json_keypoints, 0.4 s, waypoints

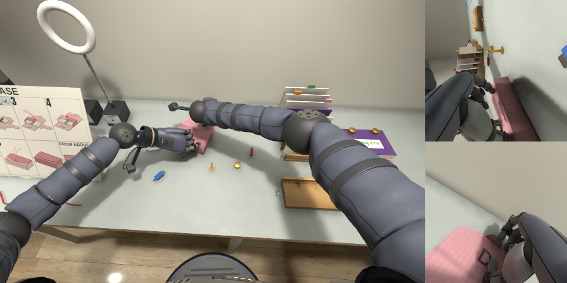R 696 3 804, 19 -5 -98, 95 -23 20, 21, tips 17 22 106, 17 71 106, 6 44 75, -10 40 66, -21 39 59. L 544 79 845, 68 -31 -66, 40 91 -1, 51, tips 11 -2 125, 14 -92 125, 6 -43 73, -10 -41 65, -22 -39 59. Base. Camera 123 -2 1408, 59 -2 -81, -3 -100 0
{"right": {"points": [672.8, 8.7, 922.0, 676.3, 7.8, 800.4, 715.0, -1.6, 808.3], "thumb": [17.2, 21.9, 106.2], "index": [16.9, 71.3, 106.3], "middle": [6.2, 43.6, 74.6], "ring": [-9.7, 40.1, 66.5], "little": [-20.7, 39.1, 59.4]}, "left": {"points": [461.6, 116.4, 923.7, 558.0, 111.6, 844.2, 529.3, 46.6, 844.9], "thumb": [11.5, -1.6, 124.9], "index": [13.5, -91.9, 125.3], "middle": [6.2, -43.5, 72.8], "ring": [-9.9, -40.8, 64.6], "little": [-21.6, -39.4, 58.5]}, "base": [0.0, 0.0, 0.000]}

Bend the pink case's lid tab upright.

{"right": {"points": [667.9, 12.9, 919.2, 665.5, 13.2, 797.7, 703.3, 4.0, 803.3], "thumb": [16.1, 21.7, 106.2], "index": [17.1, 69.6, 107.2], "middle": [6.4, 43.6, 74.1], "ring": [-9.5, 40.2, 66.0], "little": [-21.4, 39.4, 59.3]}, "left": {"points": [461.8, 116.9, 920.5, 558.0, 113.0, 840.3, 528.7, 46.7, 841.1], "thumb": [15.4, -0.4, 125.0], "index": [14.7, -92.8, 125.3], "middle": [6.3, -43.5, 72.2], "ring": [-9.9, -40.8, 64.3], "little": [-21.4, -39.5, 58.6]}}
